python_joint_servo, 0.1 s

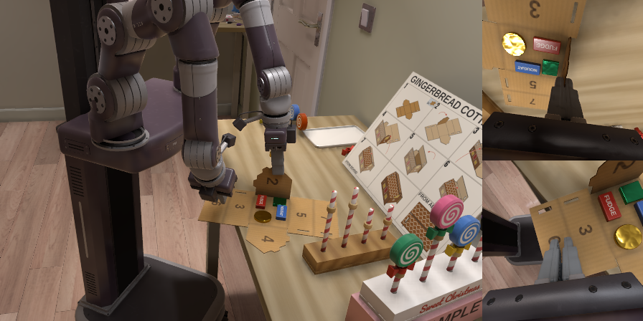R joints 17 18 36 122 63 37 7, 292 -135 42, -4 57 -82, 100 8 0, 8. L joints -35 22 23 101 -13 30 60, 398 -21 88, 13 4 -99, -23 97 1, 1. Torso joints 652. Base. Camera 633 -950 633, -30 82 -48, 93 37 6
right.servo_j([0.293, 0.310, 0.623, 2.132, 1.104, 0.641, 0.114])
right.gripper.move(0.008)
left.servo_j([-0.619, 0.376, 0.398, 1.762, -0.220, 0.531, 1.039])
left.gripper.move(0.001)
torso.move(0.652)
base.move(0.000, 0.000, 0.000)

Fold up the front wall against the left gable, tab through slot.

right.servo_j([0.342, 0.270, 0.684, 2.196, 1.041, 0.610, -0.008])
right.gripper.move(0.000)
left.servo_j([-0.618, 0.379, 0.397, 1.760, -0.221, 0.532, 1.040])
